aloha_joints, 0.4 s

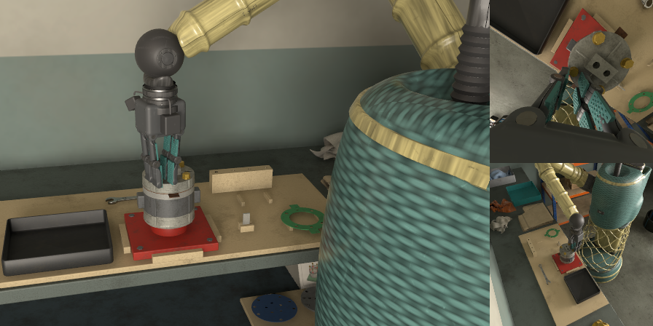R joints 133 19 55 114 124 61 82, 607 38 179, 0 1 -100, -15 -99 -1, 19. Torso joints 552. Base. Camera -247 658 642, 66 -65 -38, -69 -72 3
[2.316, 0.336, 0.957, 1.992, 2.161, 1.061, 1.427, 0.17, 0.552, 0.000, 0.000, 0.000]

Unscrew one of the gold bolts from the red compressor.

[2.432, 0.199, 0.811, 1.948, 2.349, 0.937, 2.217, 0.17, 0.552, 0.000, 0.000, 0.000]
